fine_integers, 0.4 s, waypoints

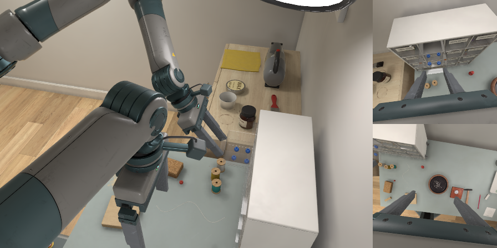R 601 -35 192, 0 0 -100, 0 -100 0, 128. L 682 329 33, 58 1 -81, 1 -100 0, 55. Camera 749 -330 726, -18 71 -68, 97 24 -1
60110,-3494,19176,31400,1,-44,12800,68155,32858,3350,-29847,-101,-9633,5539

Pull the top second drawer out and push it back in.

60155,-3579,19130,31404,-1,-17,12800,63788,32848,3236,-29971,-29,-9347,4534
